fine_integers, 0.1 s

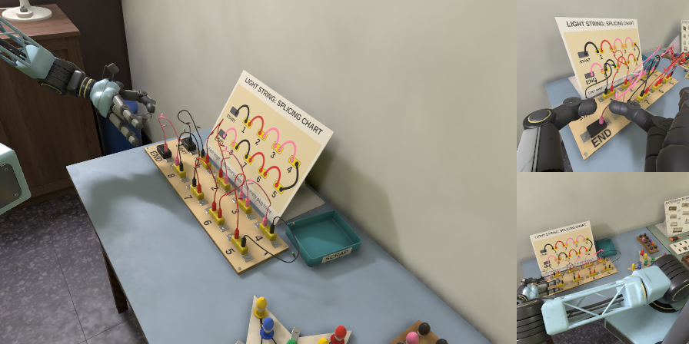R 707 195 167, 46 -83 -33, -88 -48 0, 18, tips 0 -22 158, 30 125 157, 0 20 160, -30 122 159. Base. Camera -15 -559 751, 70 36 -61, 52 -85 9
70686,19482,16715,18704,-11031,13269,1814,0,-2164,15775,3034,12452,15668,0,1980,15973,-3034,12194,15947,0,0,0

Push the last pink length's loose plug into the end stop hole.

71186,19324,19463,20055,-11506,12091,1787,0,-2151,15780,3034,12459,15660,0,2034,15973,-3034,12570,15569,-5,-2,1
